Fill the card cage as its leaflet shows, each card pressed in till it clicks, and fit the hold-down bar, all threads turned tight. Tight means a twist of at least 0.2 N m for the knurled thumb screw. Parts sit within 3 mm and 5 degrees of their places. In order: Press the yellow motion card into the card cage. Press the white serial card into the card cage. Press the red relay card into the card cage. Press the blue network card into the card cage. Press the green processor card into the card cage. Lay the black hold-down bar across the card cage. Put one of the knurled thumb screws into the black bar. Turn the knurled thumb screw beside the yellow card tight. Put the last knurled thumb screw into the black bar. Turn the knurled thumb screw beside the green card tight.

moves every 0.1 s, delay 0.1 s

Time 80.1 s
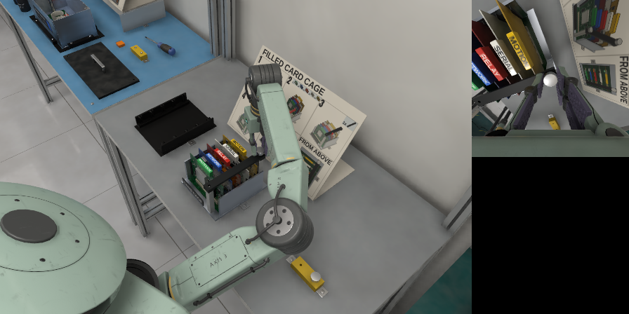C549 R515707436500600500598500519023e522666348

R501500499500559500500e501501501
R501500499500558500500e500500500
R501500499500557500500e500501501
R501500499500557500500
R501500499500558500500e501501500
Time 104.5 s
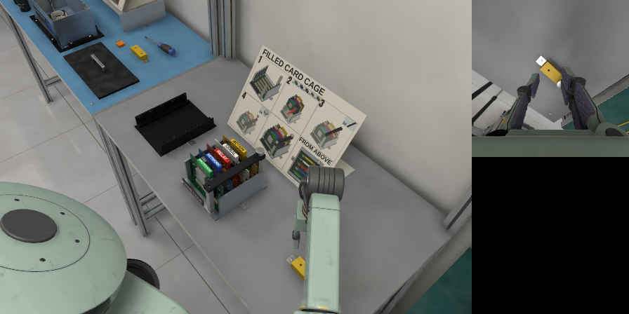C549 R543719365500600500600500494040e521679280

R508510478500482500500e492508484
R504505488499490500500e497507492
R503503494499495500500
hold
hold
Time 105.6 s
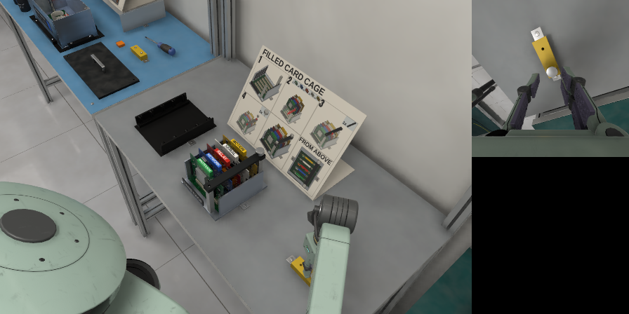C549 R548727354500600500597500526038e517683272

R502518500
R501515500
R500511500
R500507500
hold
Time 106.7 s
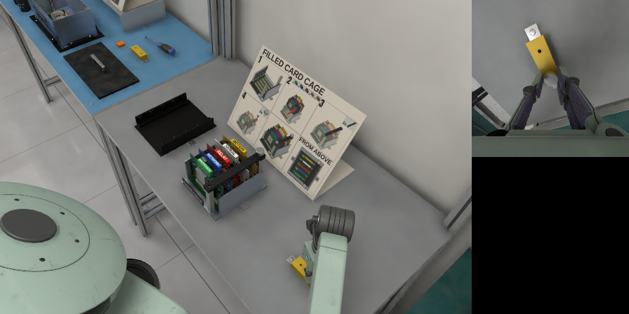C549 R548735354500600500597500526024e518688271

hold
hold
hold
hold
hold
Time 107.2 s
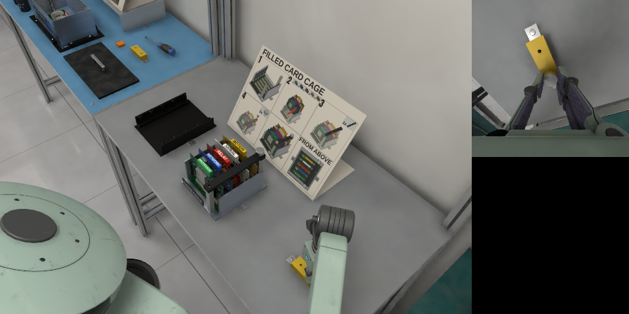C549 R548735354500600500597500526023e518688271

R500487500
R499473501500497500500
R493461504500484500500e496474506
R488458509500469500500e496470509
R486455512500460500500
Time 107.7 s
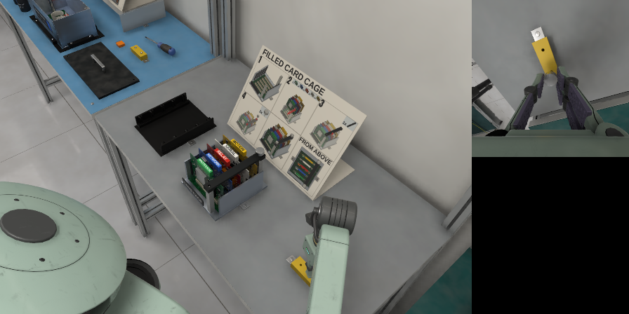C549 R548728355500600500595500530023e517682272

R484457513500457500500
R481461515500456500500e502483516
R479468517500457500500e501480517
R474474522500457501500e507489521
R471481525500457501500e513499525
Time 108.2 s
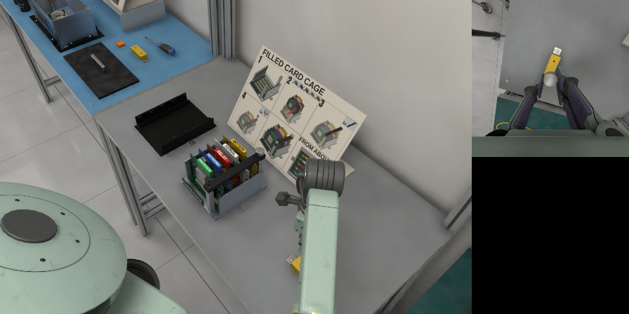C549 R538704363501600500543500590023e518672279

R466488528500456500500e512497526
R462493530500456500500e507490526
R461497531500457500500e509493530
R461499533500457501500e514502537
R461499533500457501500e516506542
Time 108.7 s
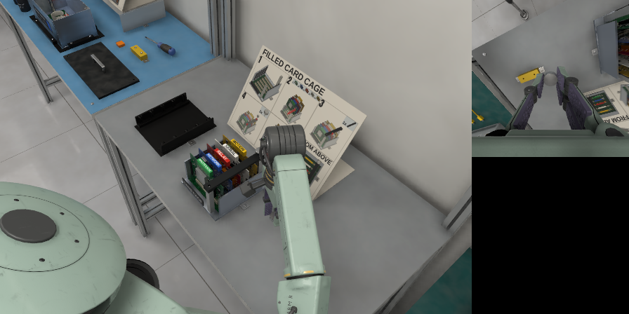C549 R520698377501600500465501594023e523669293

R461500532500457500500e513506544
R460499533501457500500e510505547
R461499533500458501500e502494542
R460499533500457501500e499491543
R460499532501457500500e499498547
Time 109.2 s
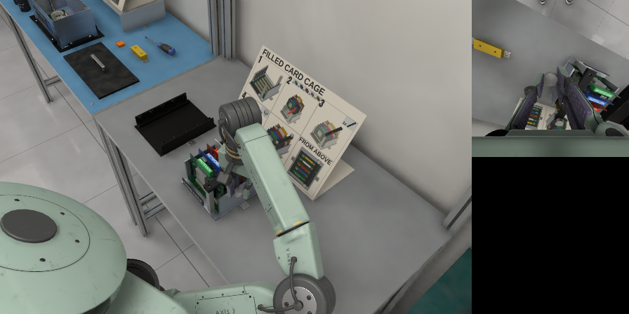C549 R499697395500600499409500541023e528670317

R462501531501456500500e500507551
R465504529500459501500e498510549
R477510519500474501500
R489514509501489500500
R497511502
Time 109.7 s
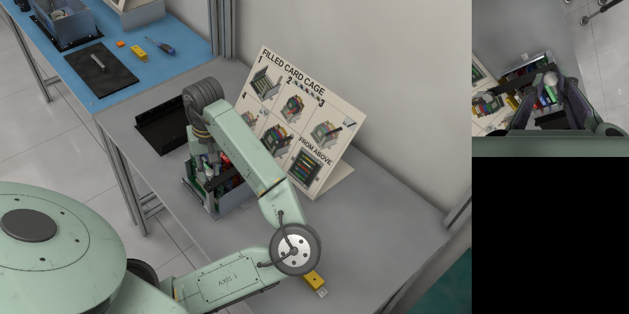C549 R481698409500600499403500474023e527672341

R499506501
hold
hold
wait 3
R500501499
R501502496
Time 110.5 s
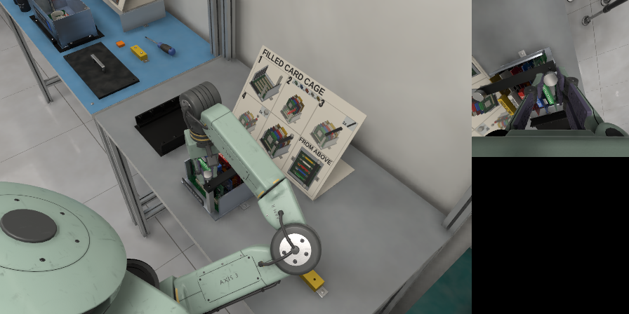C549 R480702410500600500405500470023e528673341

R502502495
R502502495
R501503497
R500504499
R500505500
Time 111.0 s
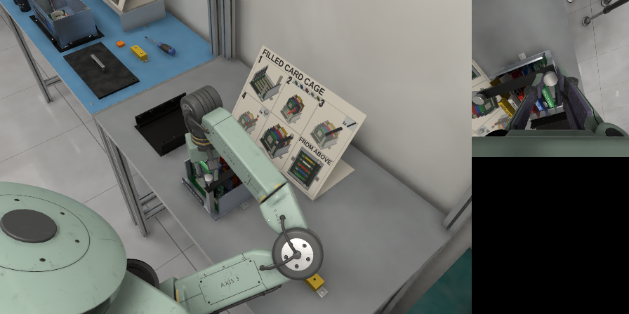C549 R480703408500600500405500470023e529674339

R500505500
R500500500
hold
hold
hold
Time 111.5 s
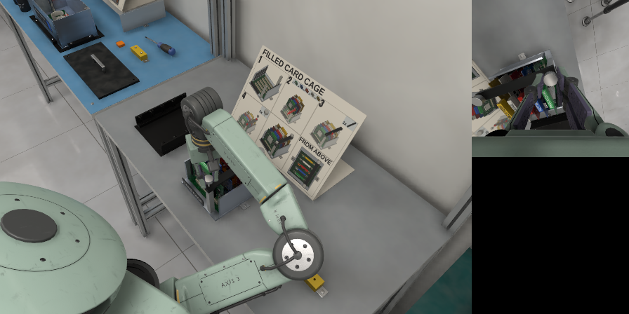C549 R480704408500600500405500470023e529675339

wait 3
R500499500
hold
R499500501
R499502501
R500504500
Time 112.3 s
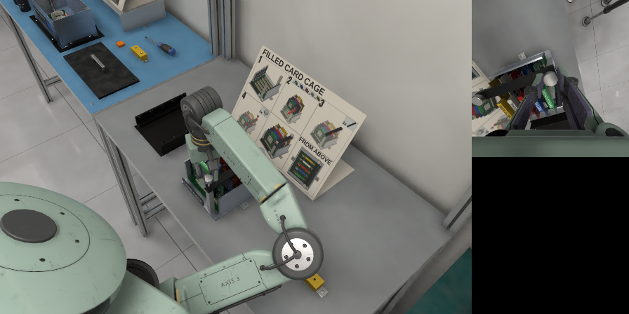C549 R480704409500600500405500470023e529675340

R500500500
hold
hold
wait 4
R501499499
R501500498
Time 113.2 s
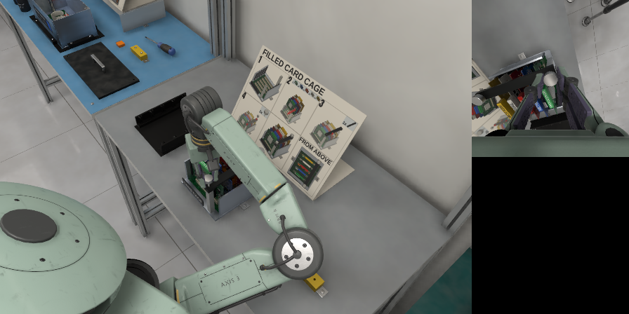C549 R480704409500600500405500470023e529675340

R501501498
R500503499
R500500500
hold
hold
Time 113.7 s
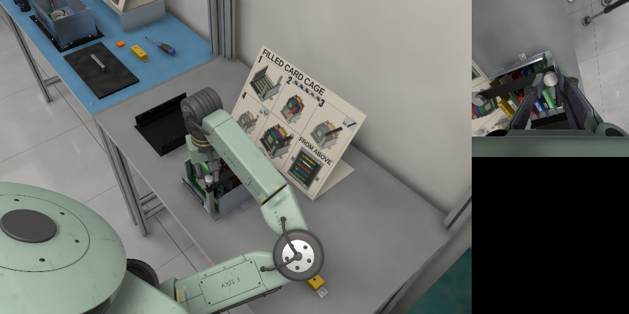C549 R480704408500600501405500470023e529675339

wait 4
R499499500
R498500500
R498502501
R500504501
R500500500
hold
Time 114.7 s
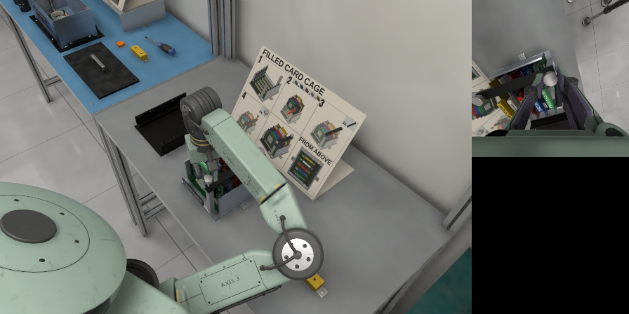C549 R480704408500600500405500470023e529675340

hold
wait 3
R501500501
R502500502
R502500502
R501502501
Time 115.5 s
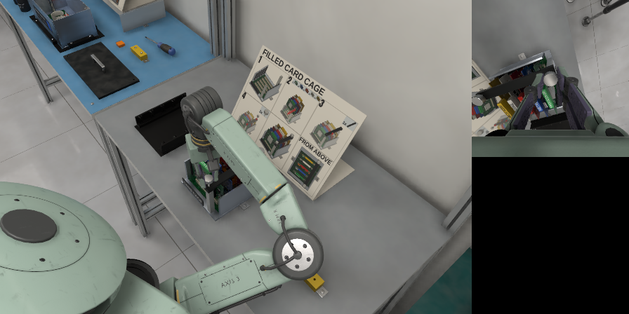C549 R480704408500600500405500470023e529675340

R500504500
R500505500
R500505500
R500505500
R500504500
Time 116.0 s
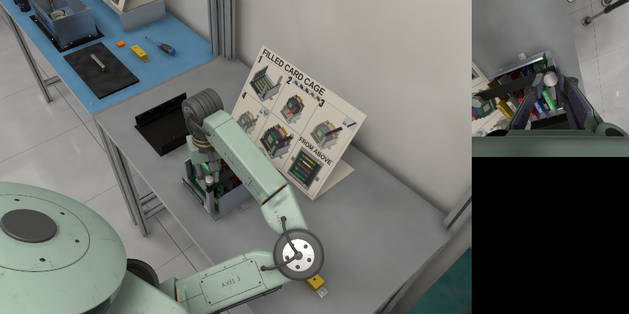C549 R481706409500600500405500470023e529676340

R500500500
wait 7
R500501501
R500502500
hold
R500502499
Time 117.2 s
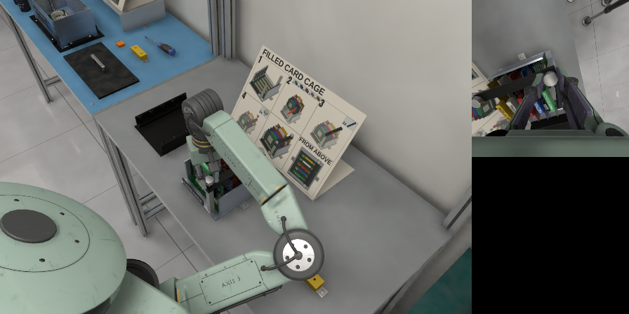C549 R481706409500600500405500470023e529676340

hold
R500501499
R501501499
hold
R501501501
hold
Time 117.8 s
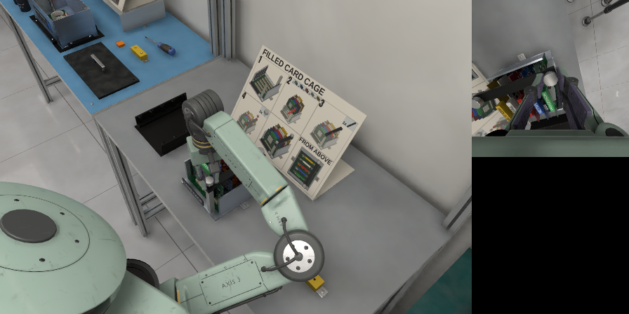C549 R481706408500600500405500470023e530677339

hold
R500501502
hold
R500502501
hold
hold
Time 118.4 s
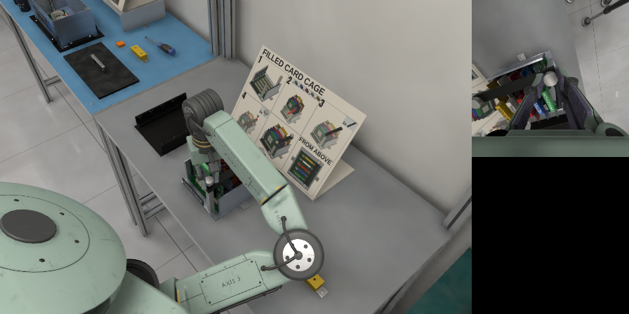C549 R481706409500600500405500470023e529677340

hold
R501500500
hold
R501500500501510499500
R501500501501532499500
R501500501500550500500e492473485
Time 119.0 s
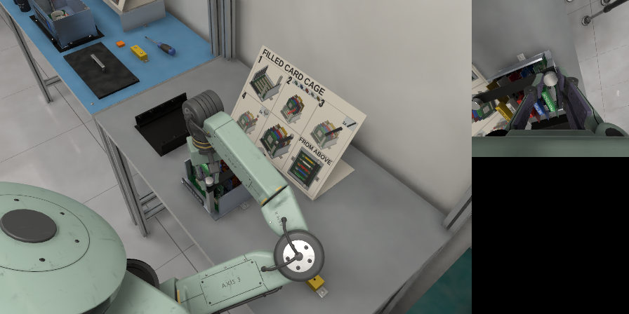C549 R480706409500600500403500475023e530676339

R501499500500556500500
R501499501501558500500e492479488
R500500501501558500500e496492494
R501500501501557500500e498497498
R501500500500558500500e500501500
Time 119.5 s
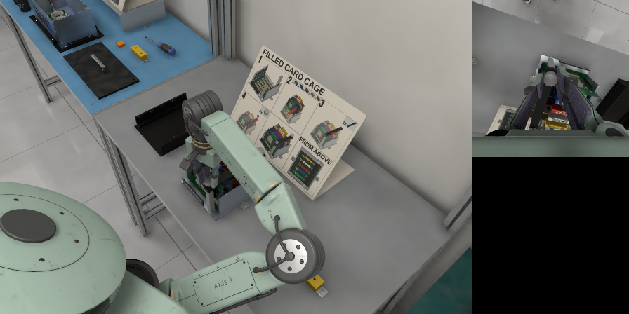C549 R480706409500600500425500566023e526666333

R501500501500558500500e502503502
R501500501501557500500e499497499
R501500501501558499500e498496498
R501500501501557499500e500500499
R501500501501557500500e500500500
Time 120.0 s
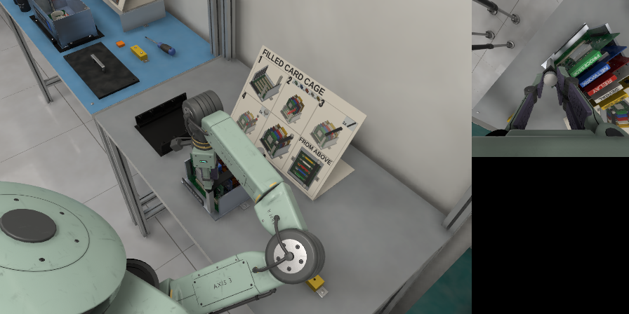C549 R480706408500600500520500598023e526665333

R501500501501557500500e500499499
R501500501501557499500e500501500
R501500501500558499500e501502502
R502500501500558500500e500500501
R502500501501558500500e499498499
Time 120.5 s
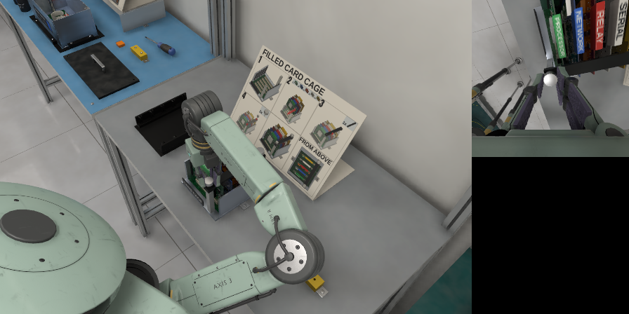C549 R480706408500600500594500533023e526666333

R502500501501558499500e499498498
R502500501500558499500e498497499
R502500501500558499500e498497499
R502500501500558499500e500499500
R502500501500558499500e501501501
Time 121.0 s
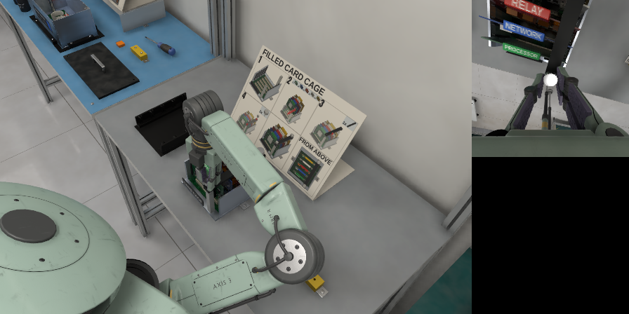C549 R480706409499600500575501434023e526665333

R502500500500557499500e500500500
R501500500500557499500e499498499
R501500501501556499500e499498499
R501500501501557499500e496492496
R501500500500557500500
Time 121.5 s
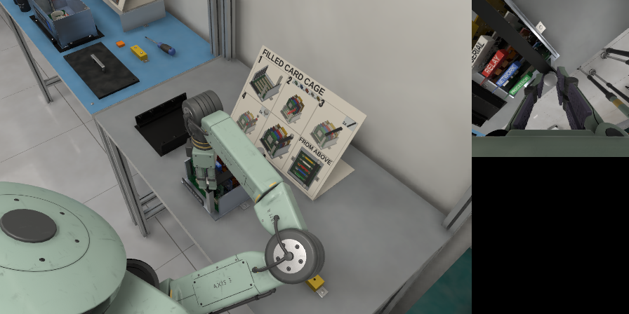C549 R480706409500600500481500402023e526665333

R501500500500547500510
R501499501500522499509
R501500501500495500500
R500500500500467500500e512521509
R500500500500450500500
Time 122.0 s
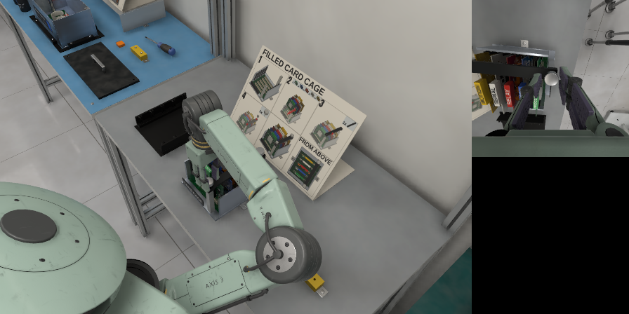C549 R481706409500600500431500428032e522658330

R500500500500444500500
R500500500500445499500
R500500500500444499500
R500501500500443499500e504514510
R500501500500443500500e500501501
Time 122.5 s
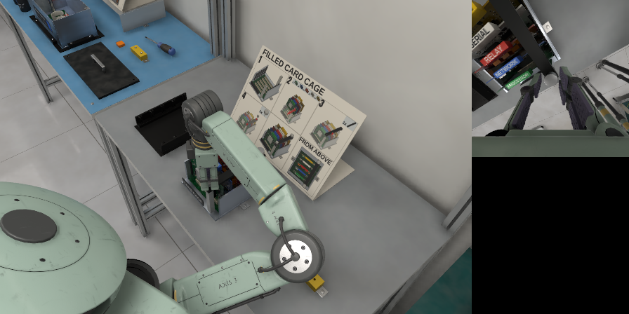C549 R481706409501600501520501402032e529673337

R500500499500443500500e500500499
R500500500500444500500e500501501
R500500501500444499500e499498500
R500500500500443499500e499499501
R499500499499443500500e500501501
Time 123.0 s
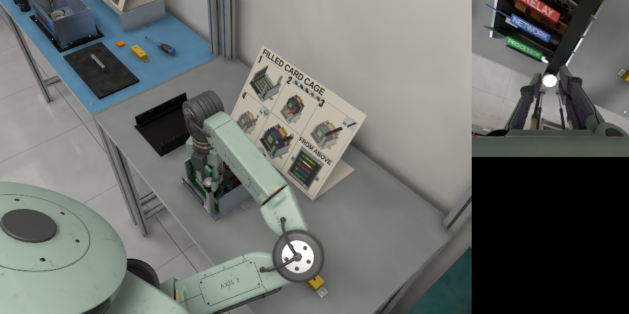C549 R481706409500600501594500466032e529674338

R500500500499444500500e499498501
R500500500500444500500e500500500
R500500500500445500500e501502500
R500500500500444500500e500499499
R500500500500444499500e500500500
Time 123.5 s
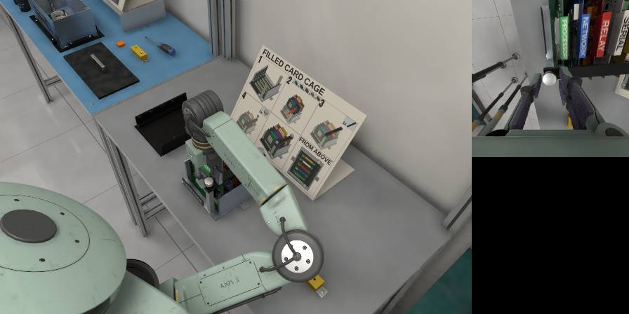C549 R481706409500600500578500563032e529674338

R500500500500443499500e501501499
R500500500500444500500e499498500
R500500500500445500500e500500500
R500500500500444500500e500501501
R500500500500444500500e499498499
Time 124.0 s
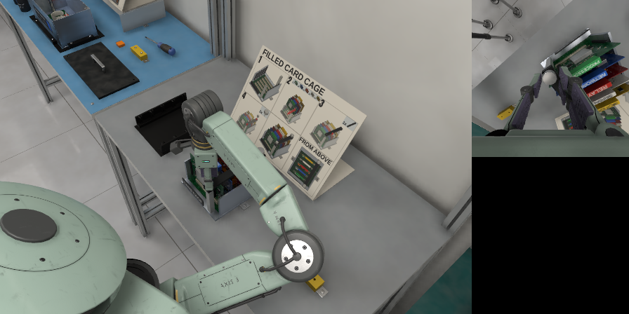C549 R481706409500600501497499600032e529674338

R500500500500443499500e500500501
R500500500500444499500e500502502
R500500500499443500500e499498500
R500500500499444500500e500500500
R500500500500444500500e501502501
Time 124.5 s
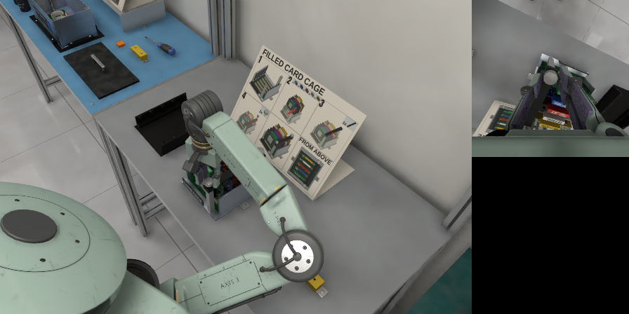C549 R481706409500600500408500540032e529674338

R500500500500453500468
R501500500500473499500
R500501500500490500500
hold
hold
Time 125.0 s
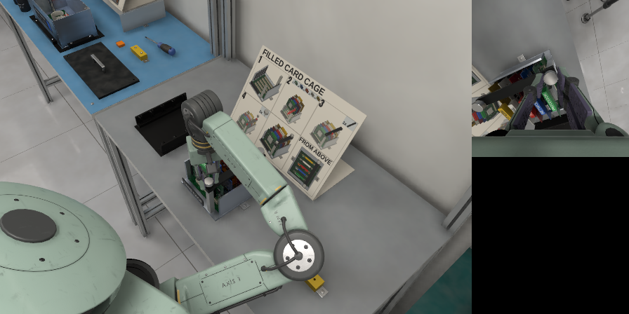C549 R480706409500600500403500476024e530677340

hold
hold
R502501500500524500500e496486491
R502501500500547500500
R502501500500558500500
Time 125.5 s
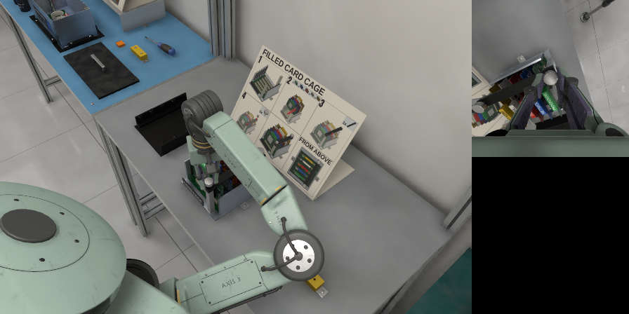C549 R480706409500600500401500487023e529675339

R501501500500558500500
R501501500500558500500e494484491
R501501500500559500500e499497498
R501501500500559500500e501503501
R501501501500558500500e500500500
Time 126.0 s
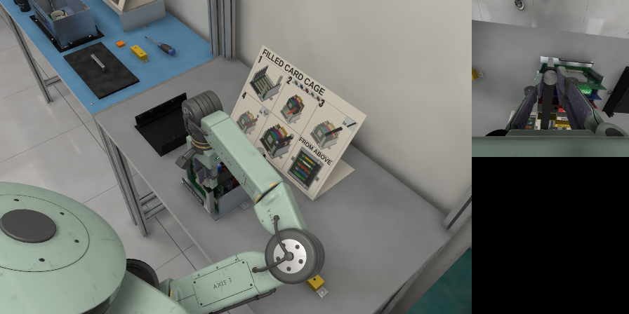C549 R480706409500600500438500579023e526665333

R501500501501558500500e500499499
R501500501501559500500e501502501
R501500501501558500500e499498499
R501500501501558500500e498496497
R501500502501559500500e500500499
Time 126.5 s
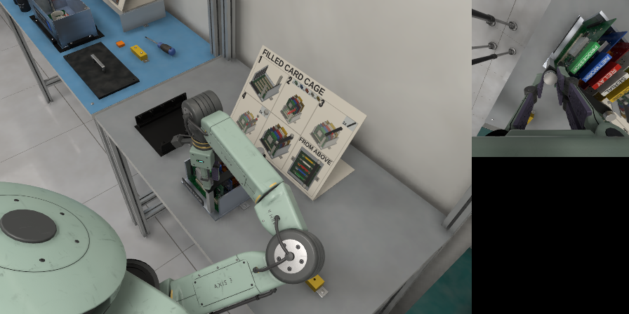C549 R480706408500600500537500593023e526666333

R501500502501558500500e501503501
R501500502501558500500e500500500
R501500502501558500500e500499499
R501500502501557500500e501502501
R502500502501557500500e502504501
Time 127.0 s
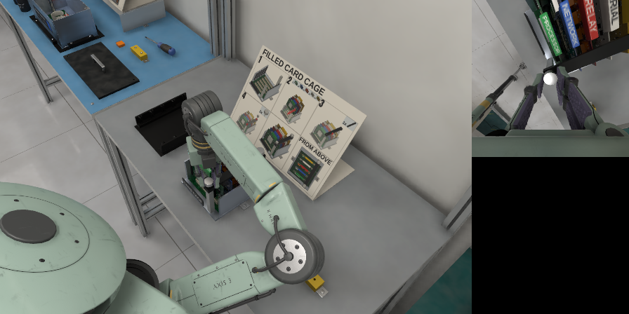C549 R480707408500600500599500514023e526665333

R502500502501558500500e500501500
R502500502501559499500e500499499
R502500502501559499500e499498499
R502500502501558499500e499497498
R503500502501558500500e499497498
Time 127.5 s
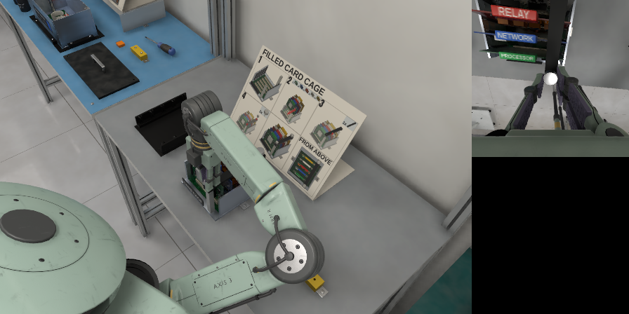C549 R480707408500600500562500421023e526666333

R503500502501558500500e500500500
R503500501501558499500e498497498
R503500501500557499500e497495497
R503500501500558499500e493485492
R503500501500553499510e486473486
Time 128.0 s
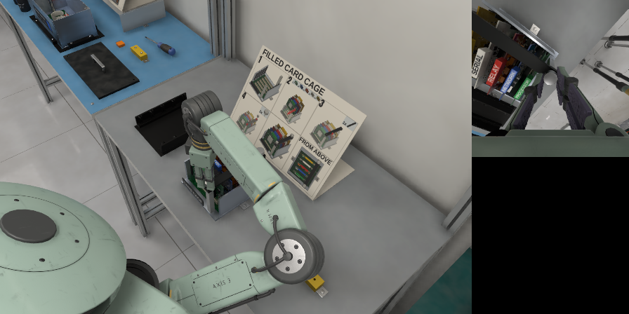C549 R480707409500600500463500407023e525664332

R502500500500533499509
R502500500500507499500e501501500
R501500501500477500500e513523511
R500500501500455500500
R500500500500446499500
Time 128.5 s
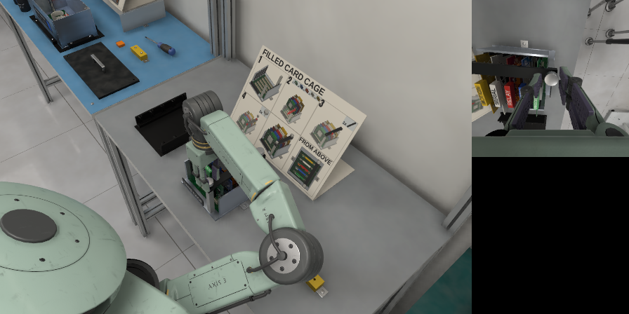C549 R481706409500600500433500426032e524662331

R500500499500444499500
R500500500500444500500
R500501501500444500500e505517511
R500501500500444499500e501504503
R499500499500444499500e498495498
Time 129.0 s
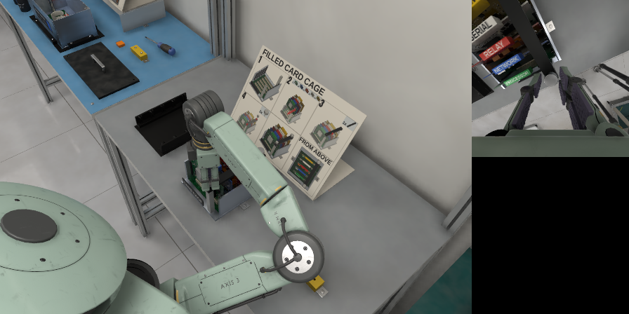C549 R481707409500600501528501404032e529675338

R500500500499443499500e500499501
R500500500499444500500e500500501
R500500500500444500500e500499498
R500500500500443500500e499498498
R500499500500443500500e500499499
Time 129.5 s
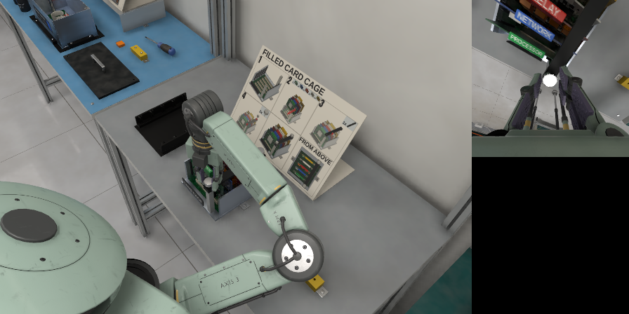C549 R481707409500600500597500474032e529674338

R500500500500443500500e500500500
R500500500500443500500e500500500
R500500500500443499500e500500500
R500500500500443499500e500500500
R500500500500444500500e500500500
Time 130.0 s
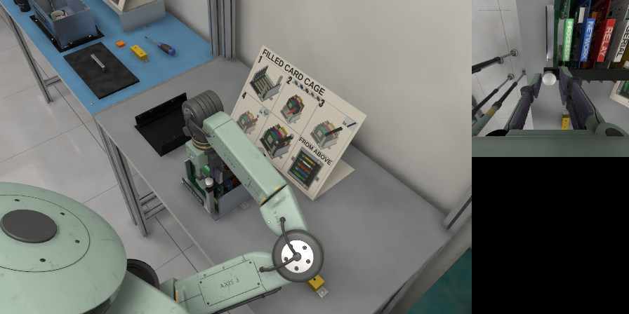C549 R481707409500600500571499570032e529674338

R500500500500443500500e500500500
R500500500500442500500e500500500
R500500500500442499500e500501501
R500500500500443499500e500500501
R500500500499444500500e500500500
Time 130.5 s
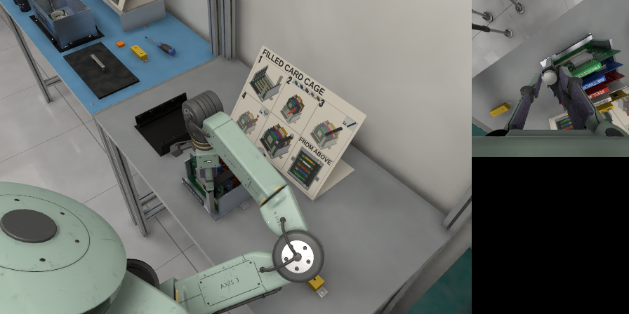C549 R481706409500600501476499597032e529674338

R500500500499443500500e500500500
R500500500500443500500e500500500
R500500500500447500468e498494498
R500501500500465499500e498493496
R500501500500484499500
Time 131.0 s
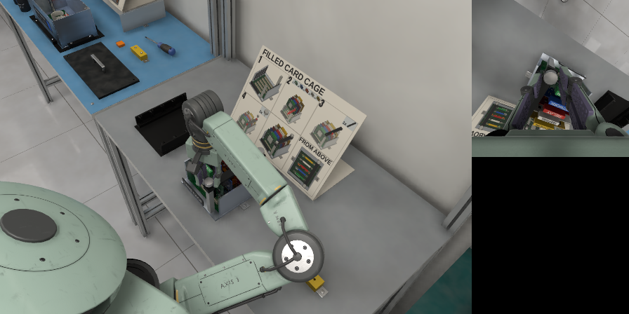C549 R481707409500600500405500531031e529674338

R501500500500496500500
hold
hold
R501500500500524500500
R501500500500547500500
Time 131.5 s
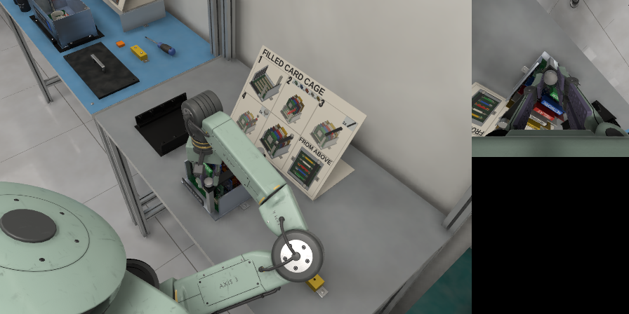C549 R480707409500600500401500517023e529673337

R501500500500556500500e492479488
R501500500500558500500e495488493
R501500500501559500500e499497497
R500500500501558500500e501502500
R500500501501557500500e499498498
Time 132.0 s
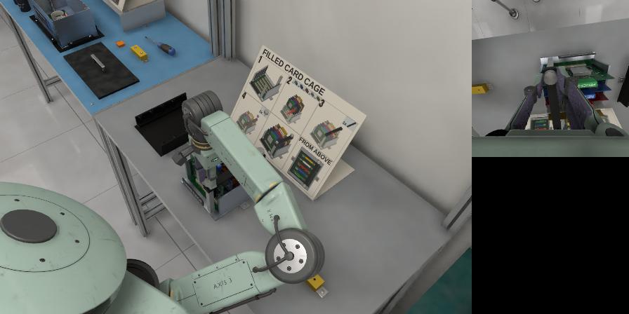C549 R481707409501600500457500590023e526666333

R500500501501557501500e499497497
R500500501501557500500e501500499
R500500502501557500500e502503501
R500500502501558500500e501502500
R500500502501558500500e500500499
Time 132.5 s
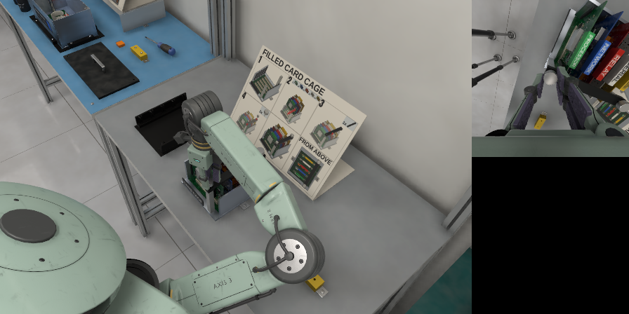C549 R481707408500600499556500583023e526666333

R501500502501557500500e501502500
R501500503501557500500e501503501
R501500503501558500500e499498498
R501500503501558499500e499497498
R502500503501557499500e500500500
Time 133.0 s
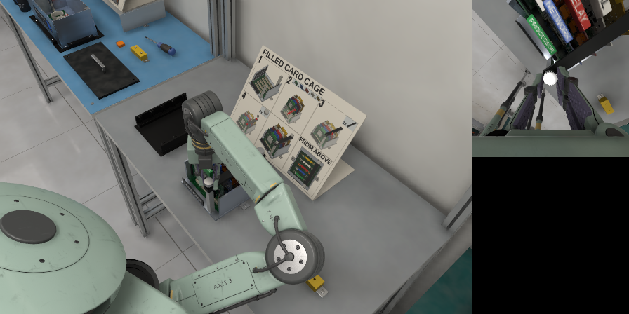C549 R480707408500600499600500493023e526666333

R502500503501557499500e500500500
R502500503501558499500e500499499
R503500502501558499500e501501501
R503500502501558499500e501502501
R503500502501558499500e500500500
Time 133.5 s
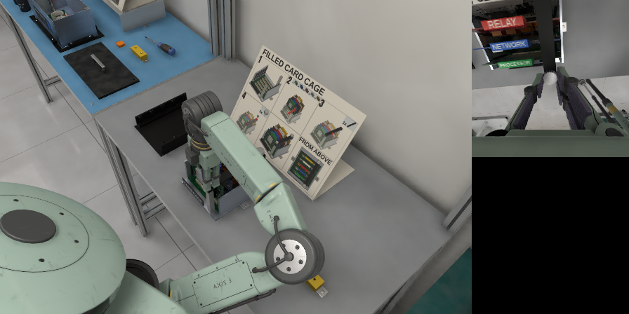C549 R480707408499600500544500410023e526666333

R503500502500557499500e499498499
R503500501500557499500e494488494
R503500501500557499500e490479489
R503500500500553499510
R503500500500534499509
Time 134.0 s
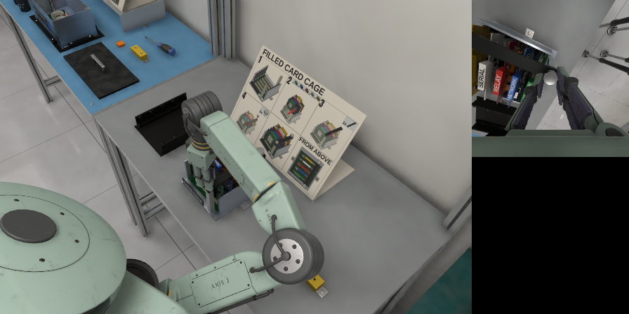C549 R480707409500600500446500416023e524662331

R501500500500509500500e500501500
R500499500500479500500e513523511
R500500500500457500500
R500501501500447499500
R500501500500443499500
